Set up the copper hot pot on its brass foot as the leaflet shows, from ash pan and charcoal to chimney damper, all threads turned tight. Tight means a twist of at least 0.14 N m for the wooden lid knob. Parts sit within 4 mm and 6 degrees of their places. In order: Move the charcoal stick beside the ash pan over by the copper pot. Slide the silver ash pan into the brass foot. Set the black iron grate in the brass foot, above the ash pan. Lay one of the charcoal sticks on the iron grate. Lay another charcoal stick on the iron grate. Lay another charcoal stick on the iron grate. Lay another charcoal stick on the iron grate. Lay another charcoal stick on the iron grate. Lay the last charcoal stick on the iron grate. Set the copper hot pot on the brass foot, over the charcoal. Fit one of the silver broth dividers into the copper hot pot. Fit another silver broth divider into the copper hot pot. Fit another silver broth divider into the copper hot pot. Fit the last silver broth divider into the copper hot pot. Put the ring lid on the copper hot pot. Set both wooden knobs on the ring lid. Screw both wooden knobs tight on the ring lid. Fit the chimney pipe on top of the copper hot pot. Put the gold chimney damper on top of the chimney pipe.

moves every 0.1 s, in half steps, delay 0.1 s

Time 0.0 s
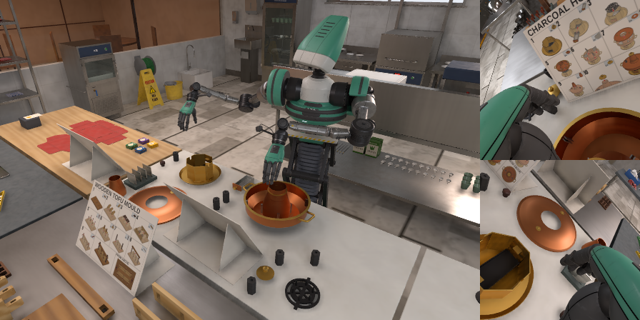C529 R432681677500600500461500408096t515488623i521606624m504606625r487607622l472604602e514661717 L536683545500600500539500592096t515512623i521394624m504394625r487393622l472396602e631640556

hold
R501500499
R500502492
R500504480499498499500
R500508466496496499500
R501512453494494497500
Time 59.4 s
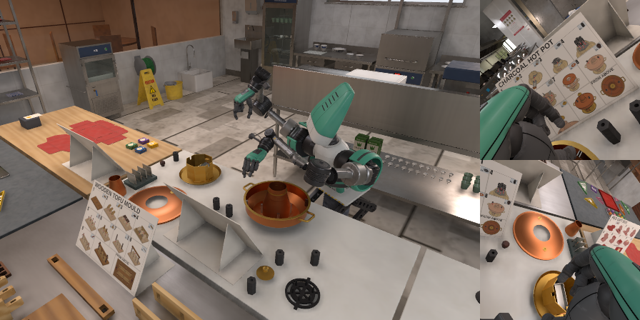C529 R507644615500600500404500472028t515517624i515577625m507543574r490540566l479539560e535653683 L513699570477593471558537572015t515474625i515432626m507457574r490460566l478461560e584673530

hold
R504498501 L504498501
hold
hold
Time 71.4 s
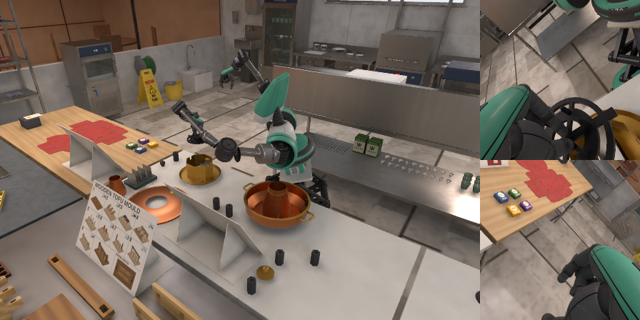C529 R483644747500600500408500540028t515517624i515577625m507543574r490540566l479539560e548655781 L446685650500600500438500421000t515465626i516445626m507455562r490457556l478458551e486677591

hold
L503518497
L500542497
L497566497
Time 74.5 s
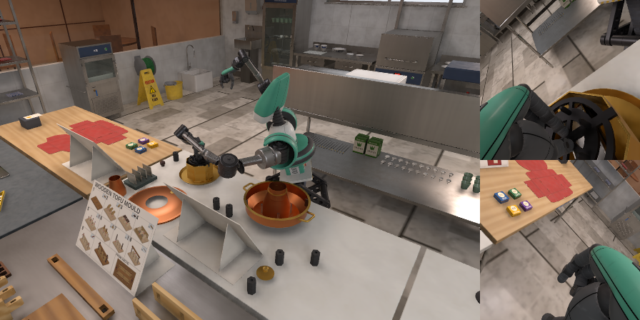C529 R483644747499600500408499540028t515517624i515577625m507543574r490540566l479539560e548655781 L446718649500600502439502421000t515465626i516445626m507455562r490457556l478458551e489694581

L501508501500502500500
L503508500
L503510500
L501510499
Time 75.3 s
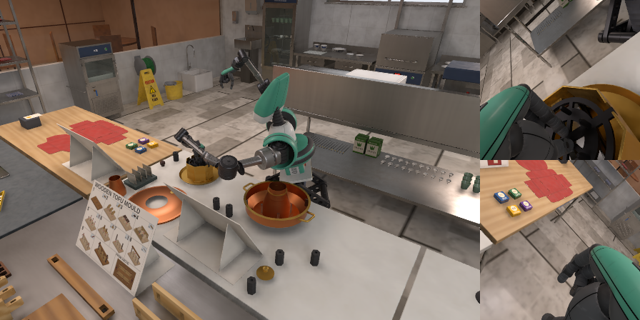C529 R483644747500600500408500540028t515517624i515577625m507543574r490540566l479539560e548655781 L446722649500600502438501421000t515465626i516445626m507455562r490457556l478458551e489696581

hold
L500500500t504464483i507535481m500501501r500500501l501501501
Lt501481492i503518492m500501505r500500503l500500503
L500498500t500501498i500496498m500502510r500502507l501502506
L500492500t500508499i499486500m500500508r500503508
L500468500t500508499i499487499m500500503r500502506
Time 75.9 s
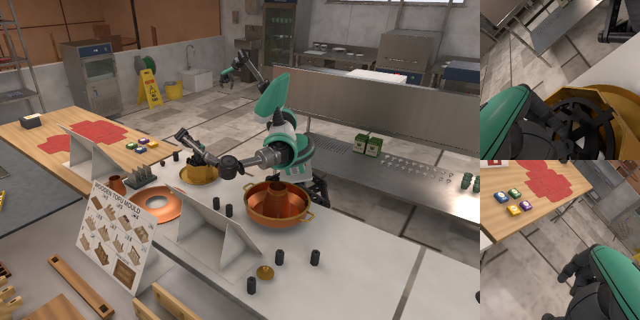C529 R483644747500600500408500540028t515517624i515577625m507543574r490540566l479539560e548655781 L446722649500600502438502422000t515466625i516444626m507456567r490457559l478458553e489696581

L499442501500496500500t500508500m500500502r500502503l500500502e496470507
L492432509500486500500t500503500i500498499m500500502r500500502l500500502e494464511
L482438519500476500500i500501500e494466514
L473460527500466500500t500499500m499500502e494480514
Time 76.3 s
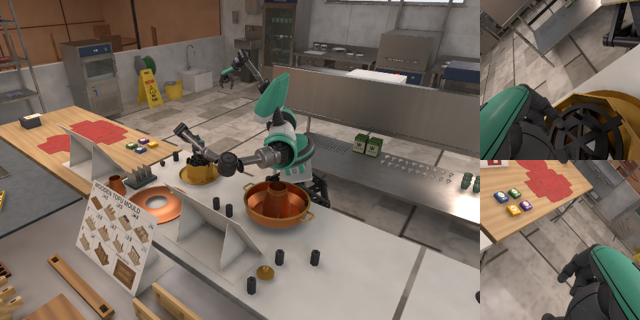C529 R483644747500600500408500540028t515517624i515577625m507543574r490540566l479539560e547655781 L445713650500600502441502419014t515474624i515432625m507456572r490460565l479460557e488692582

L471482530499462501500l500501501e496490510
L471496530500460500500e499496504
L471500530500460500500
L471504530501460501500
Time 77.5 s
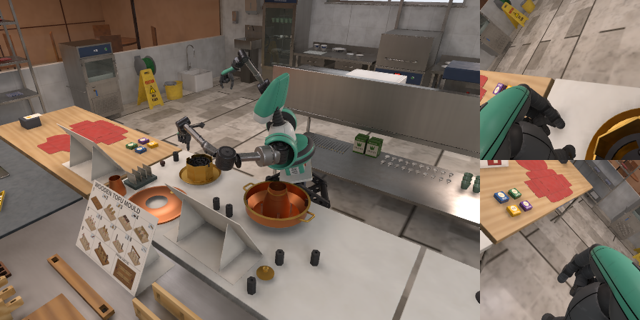C529 R483644747500600500408500540028t515517624i515577625m507543574r490540566l479539560e547655781 L427710668499600501520501402013t515473624i515433625m506457574r490460566l478461559e486687588

L471506530501460501500
L471506530500460503500
L472506531499460501500
L471504530500460500500
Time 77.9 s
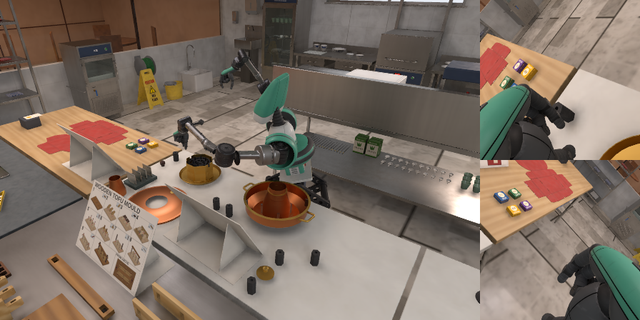C529 R483644747500600500408500540028t515517624i515577625m507543574r490540566l479539560e547655781 L421712675500600501547501412013t515473624i515433625m506457574r490460566l478461559e485685592

L471504530501460501500
L471506530500460503500
L471506530499462501500e495480545
L472504531500462500500
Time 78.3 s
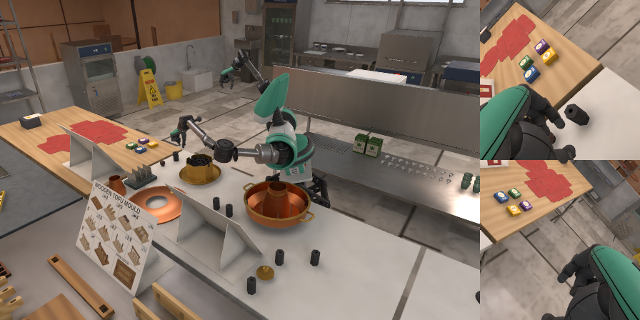C529 R483644747500600500408500540028t515517624i515577625m507543574r490540566l479539560e547655781 L414713681500600500570501429013t515473624i515433625m506457574r490460566l478461559e483682599

L472504531501460501500
L472512531500460503500
L469512531499460501500
L471520530500460500500
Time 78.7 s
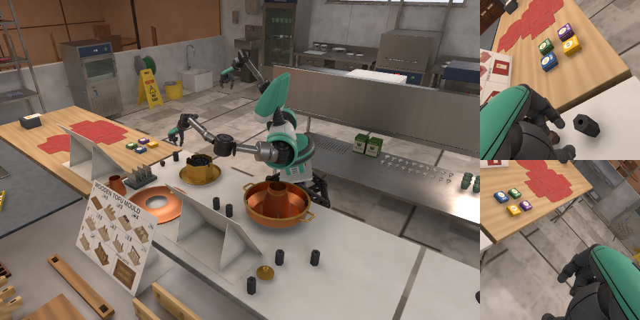C529 R483644747500600500408500540028t515517624i515577625m507543574r490540566l479539560e548655781 L408714687500600501587500451013t515473624i515433625m506457574r490460566l478461559e482680610

L472528529500462500500
L480544520499472501500
L490548513499484501500
L496534504
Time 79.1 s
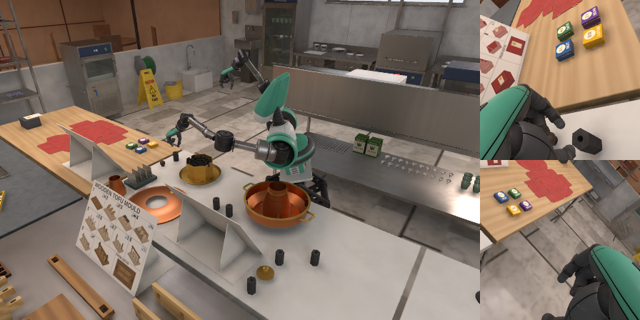C529 R483644747500600500408500540028t515517624i515577625m507543574r490540566l479539560e548655781 L403720693500600500597500475013t515473624i515433625m506457574r490460566l478461559e483681623

hold
hold
hold
Lt500506500i500494500
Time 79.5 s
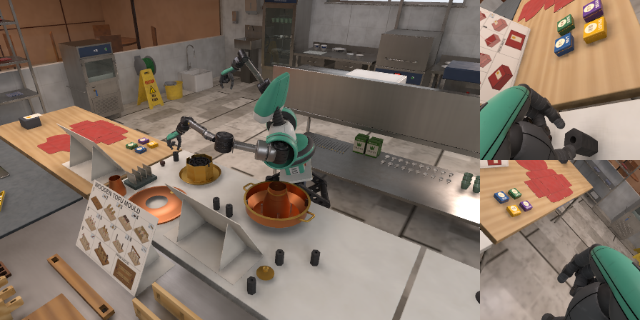C529 R483644747500600500408500540028t515517624i515577625m507543574r490540566l479539560e548655781 L402725694500600500597500478013t515473624i515433625m506457574r490460566l478461559e482683624

R500500500 L500500500t500512500i500489500
Li500489500
hold
hold
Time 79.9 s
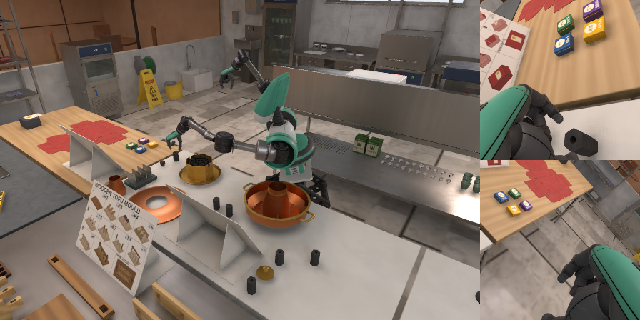C529 R483644747500600500408500540028t515517624i515577625m507543574r490540566l479539560e548655781 L402725694500600500597500478029t515483624i515423625m506456574r490460566l478461559e482683624

hold
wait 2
L500508500
L500524500e500500497
L501536501501498501500e497508494
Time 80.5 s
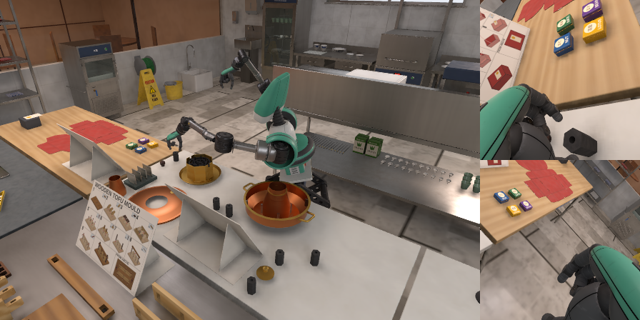C529 R483644747500600500408500540028t515517624i515577625m507543574r490540566l479539560e548655781 L402727694500600500597500477031t515485624i515422625m506456574r490460566l478461559e482683624

L500538500e497514494
L501530501
hold
hold
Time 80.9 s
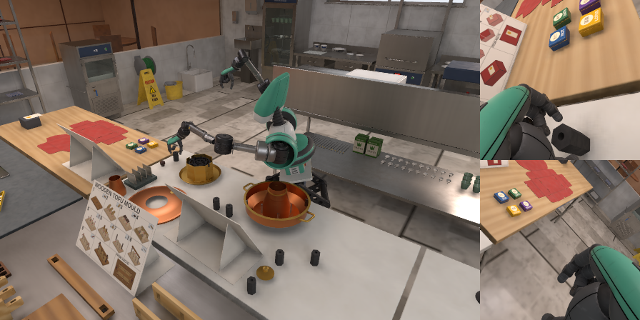C529 R483644747500600500408500540028t515517624i515577625m507543574r490540566l479539560e548655781 L402733694500600501598501479031t515485624i515422625m506456574r490460566l478461559e482685623

L500500500
hold
hold
Lt500496500i500503500
Lt500494500i500505500
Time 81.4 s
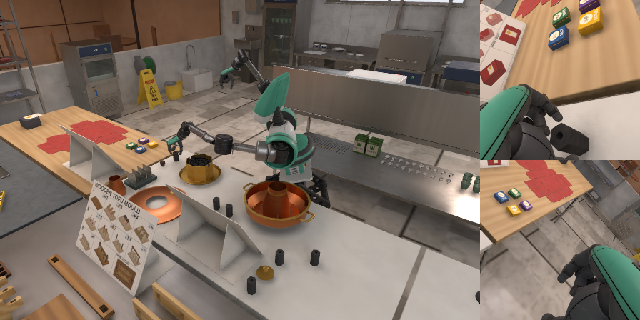C529 R483644747500600500408500540028t515517624i515577625m507543574r490540566l479539560e548655781 L402733694499600501598501479031t515485624i515422625m506456574r490460566l478461559e482686623

hold
Lt500496500i500505500
Lt500496500i500505500
Li500505500
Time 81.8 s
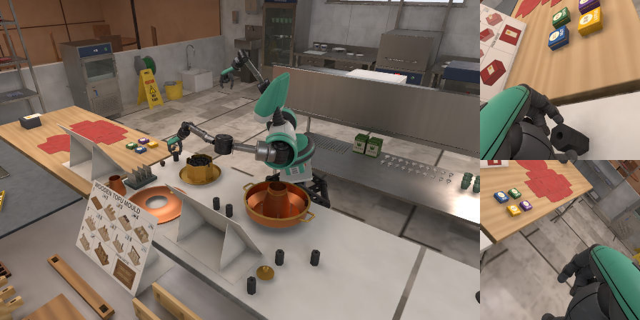C529 R483644747500600500408500540028t515517624i515577625m507543574r490540566l479539560e548655781 L402733694499600501598501479022t515479624i516427626m506456574r490460566l478461559e482686623

Lt499496500i499505500
Lt499496500i499505500
Lt500496500i500505500
Lt500501500
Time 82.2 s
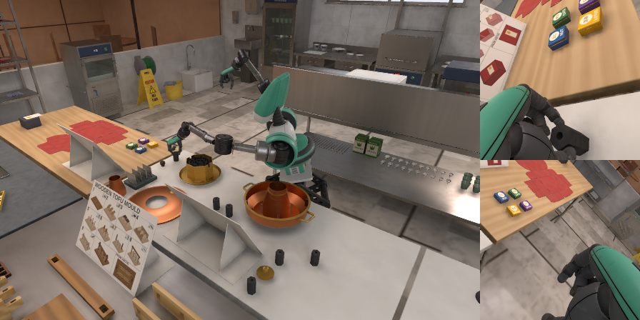C529 R483644747500600500408500540028t515517624i515577625m507543574r490540566l479539560e548655781 L402733694499600501598501479016t515475625i515432626m506456574r490460566l478461559e482686623

Lt501496499i501506498m500500499
Lt501490498i501511497m501500497r500500497l501500498
Lt502484496i502514496
L500498500t501484496i501512497m500500497r500500497l501499497
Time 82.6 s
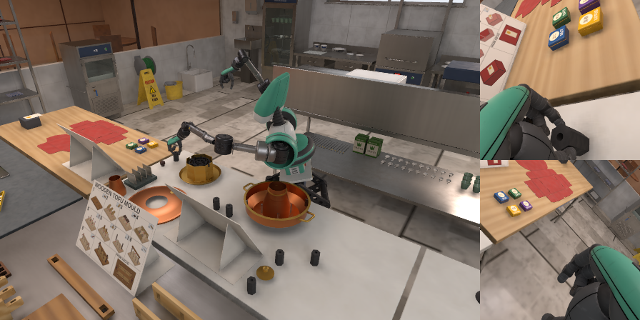C529 R483644747500600500408500540028t515517624i515577625m507543574r490540566l479539560e548655781 L402733694499600501598501479015t515475624i515434625m506456572r490460565l479461558e482686623

L501492499i502513496m500500497r500500497
L507470493500496500500m500500497r500500497l501500498
L517446483500492500500i502514496m500500497r500500497l500500498
L534428466500486500500m500500497r500500497l500500498
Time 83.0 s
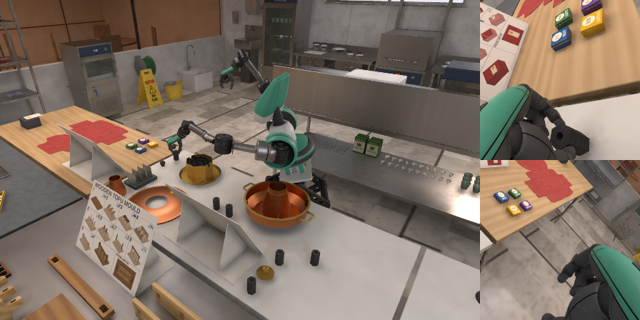C529 R483644747500600500408500540028t515517624i515577625m507543574r490540566l479539560e548655781 L403730693499600501598501480014t515474624i516434625m507456569r490460561l479460555e482685623

L549424447500478500500
L557426436500472500500m500500497r500499497l500499498e512448428
L562430432500470497500e518450431
L566434430500470497500m500500497l500499498e519454435
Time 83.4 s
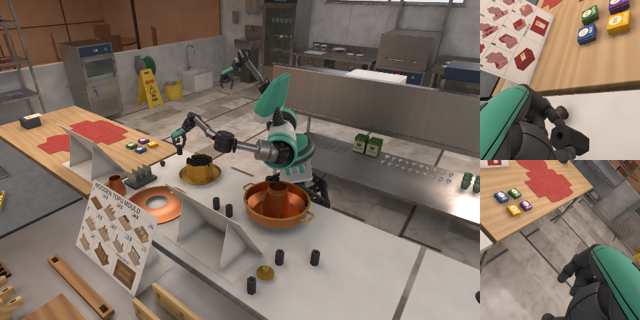C529 R483644747500600500408500540028t515517624i515577625m507543574r490540566l479539560e548655781 L413715682498600501600502496014t515474624i515434625m507456566r490459558l479459553e483676610

L566438430500470497500e526458436
L567440429499470499500m500499498r499499499l500499499
L567448429497470497500
L564454429497470497500
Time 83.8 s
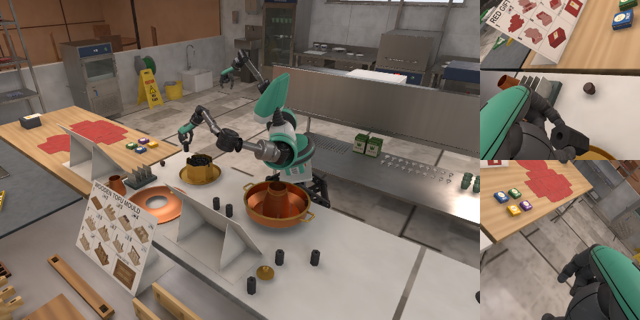C529 R483644747500600500408500540028t515517624i515577625m507543574r490540566l479539560e547655781 L426703668498600501599502517014t515474624i515434625m507456563r490459557l478458551e488667597

L560468433499472496500r500498499
L548496451500478497500
L529522470499486499500
L514524486
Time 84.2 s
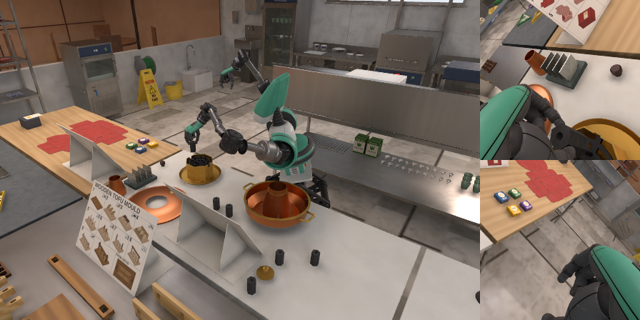C529 R483644747500600500408500540028t515517624i515577625m507543574r490540566l479539560e547655781 L437699656499600500594501534014t515474624i515434625m507455563r490457556l478458551e493664587

L504510496
hold
hold
L501512501500498497500e500496503
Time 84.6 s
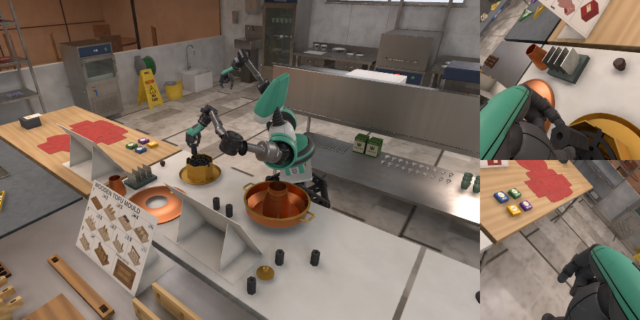C529 R483644747500600500408500540028t515517624i515577625m507543574r490540566l479539560e547655781 L438701655499600499594501535014t515474624i515434625m507455563r490457556l478458551e493665585

L501524501500496497500
L501526501
L503524500
L501522499
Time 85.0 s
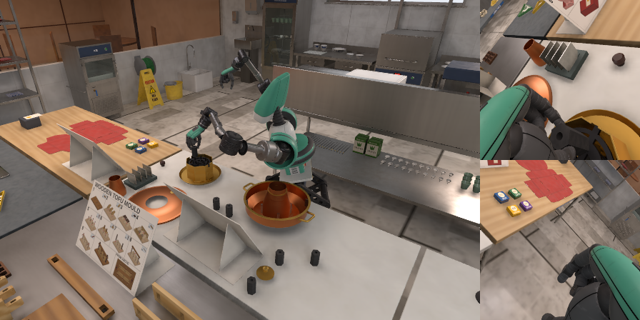C529 R483644747500600500408500540028t515517624i515577625m507543574r490540566l479539560e548655781 L438705655500600499593500537014t515474624i515434625m507455563r490457556l478458551e493666586

L501524499
L500522500
L500520500
L500516500
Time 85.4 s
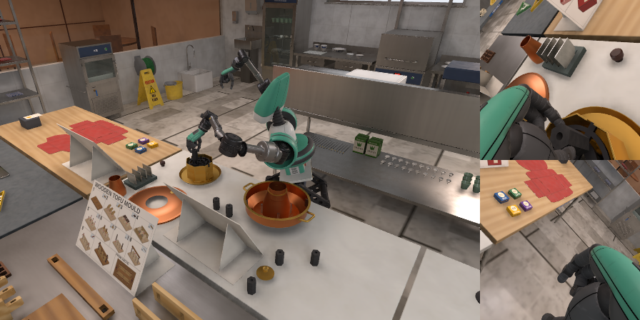C529 R483644747500600500408500540028t515517624i515577625m507543574r490540566l479539560e548655781 L438710655500600499593500537014t515474624i515434625m507455563r490457556l478458551e492668585

L501510499
L500504500
hold
L500502500
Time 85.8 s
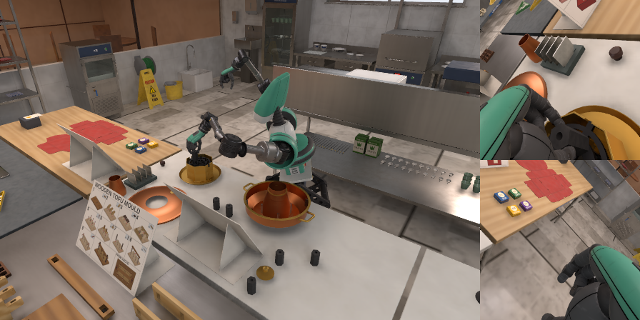C529 R483644747499600500408499540028t515517624i515577625m507543574r490540566l479539560e548655781 L438712655500600499593500537014t515474624i515434625m507455563r490457556l478458551e492669585

hold
Lt501489498i501510498
Lt500496499i500503499
L500500500t500501500i500499500
Lt500501500i500499500
L500494500t500502500i500498500
L501470499t500502500i500498500
L500446500t500506500i500494500m500500502r500501501l500501501
L500436500t500509500i500491500m500501506r500501502l500500503e510472507
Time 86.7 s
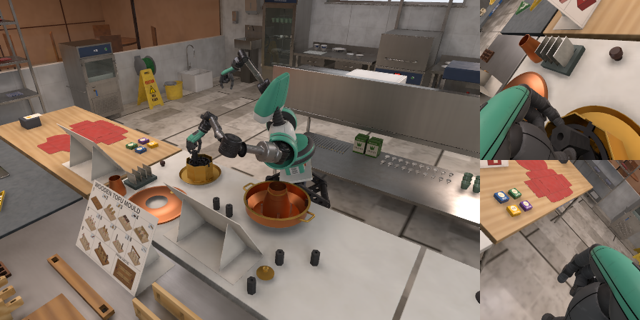C529 R483644747500600500408500540028t515517624i515577625m507543574r490540566l479539560e548655781 L438710655501600499593500537018t515476624i515431625m507455563r490457556l478458551e492668585

L500444500t500507500i500492500m500502507r500502506l500501504
L501464501m500501507r500501504l501503504
Lm500500506r500502506l501502505
Lr500501505
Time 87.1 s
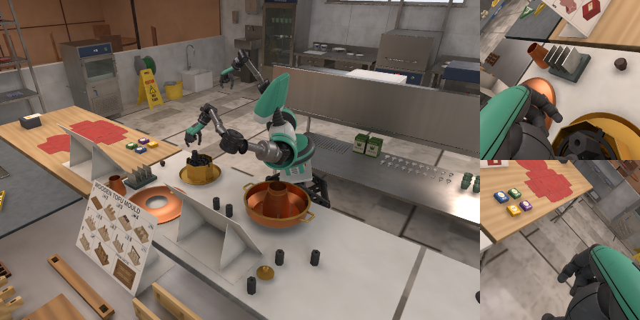C529 R483644747500600500408500540028t515517624i515577625m507543574r490540566l479539560e547655781 L438699655501600499593500537029t514484624i515423625m507457570r490459560l478460555e494664586

hold
Lm500500501l500500502
Lr500500501
hold
L499500499
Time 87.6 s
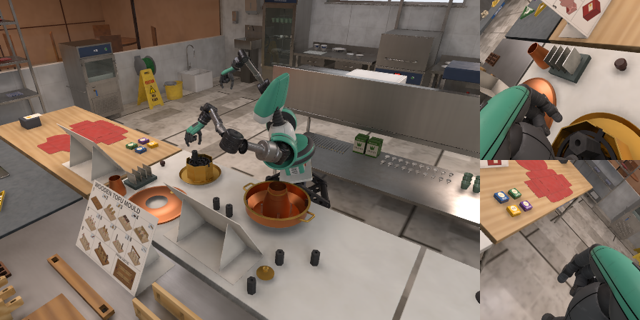C529 R483644747500600500408500540028t515517624i515577625m507543574r490540566l479539560e547655781 L438699655501600499593500537030t514485624i515422625m507457574r490460566l478461560e494664586

hold
hold
hold
B499501504
B493507516
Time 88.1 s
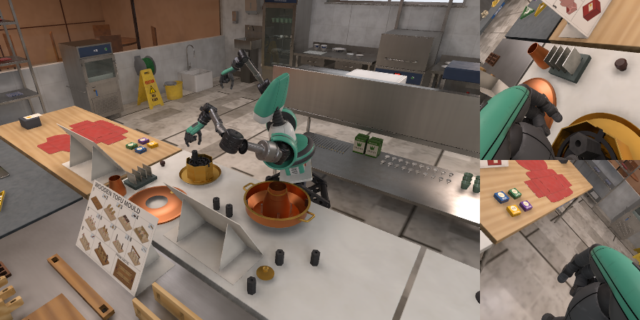C529 R483644747500600500408500540028t515517624i515577625m507543574r490540566l479539560e547655781 L438699655501600499593500537030t514485624i515422625m507457574r490460566l478461560e494664586

B486514534
B479520550
B474524562
B470527568
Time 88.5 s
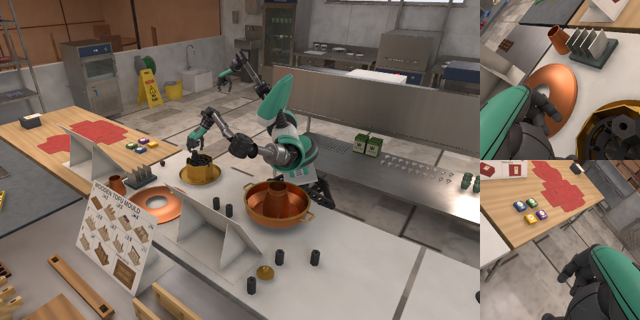C529 R479644724500600500404500527028t515517624i515577625m507543574r490540566l479539560e539655767 L447699627501600499587500549030t514485624i515422625m507457574r490460566l478461560e512664567

B470527568
B473525562
B479520551
B486514536
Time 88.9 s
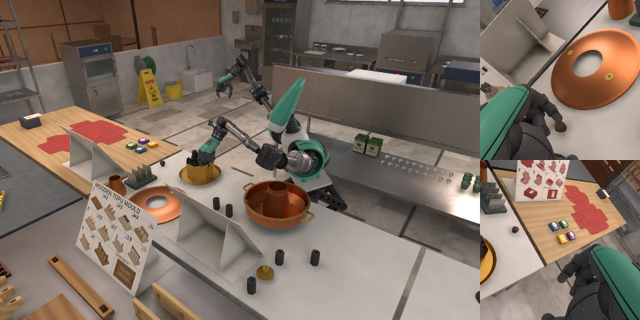C529 R481644696499600500401499512028t515517624i515577625m507543574r490540566l479539560e533655750 L465699595500600500578500562030t514485624i515422625m507457574r490460566l478461560e534664548

B493507518
hold
L496500507
hold
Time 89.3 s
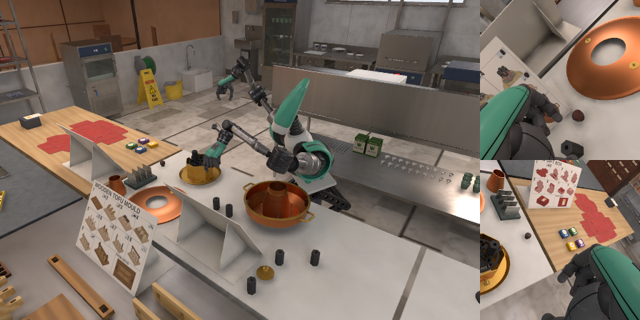C529 R482644689500600500400500507028t515517624i515577625m507543574r490540566l479539560e531655742 L470699587501600500575500566030t514485624i515422625m507457574r490460566l478461560e545664541

hold
hold
hold
hold
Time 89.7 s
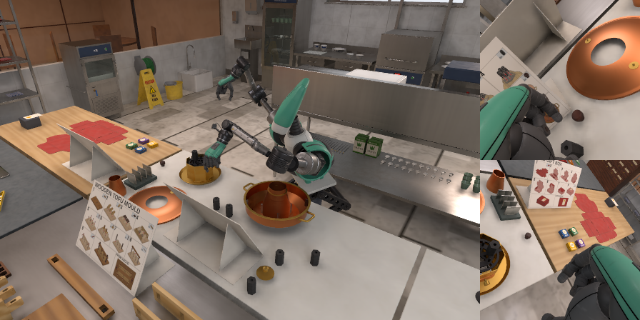C529 R482644688499600500400499507028t515517624i515577625m507543574r490540566l479539560e531655742 L470699587501600500575500566030t514485624i515422625m507457574r490460566l478461560e545664541

L504520482500496500500
L510542459500492500500
L515562439500488500500
L516572435500486500500
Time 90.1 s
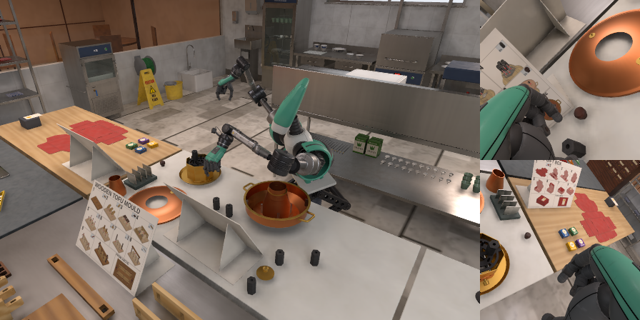C529 R482644689500600500400500507028t515517624i515577625m507543574r490540566l479539560e531655742 L471705582501600499573500568030t514485624i515422625m507457574r490460566l478461560e547666538

L515578439501486501500e527530464
L512578448500488500500
L510568465500492500500
L507558482
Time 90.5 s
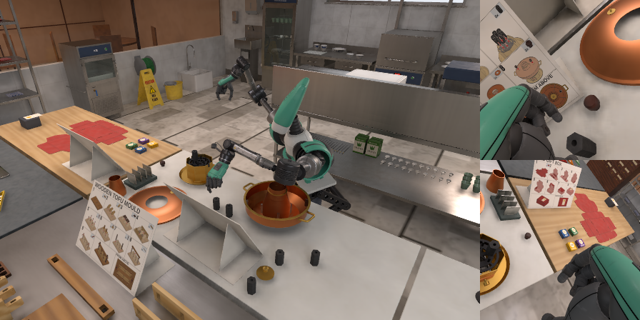C529 R482644689499600500400499507028t515517624i515577625m507543574r490540566l479539560e531655743 L474720570500600500566500575030t514485624i515422625m507457574r490460566l478461560e552672531

L503534494
hold
hold
hold
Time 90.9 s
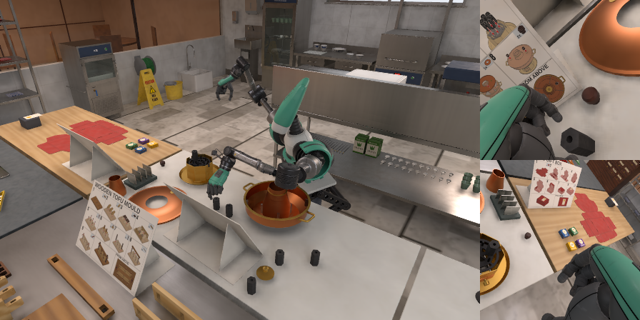C529 R481644689500600500400500507028t515517624i515577625m507543574r490540566l479539560e531655743 L474727569500600500566500575030t514485624i515422625m507457574r490460566l478461560e553676529

hold
hold
L500498497
L501498496
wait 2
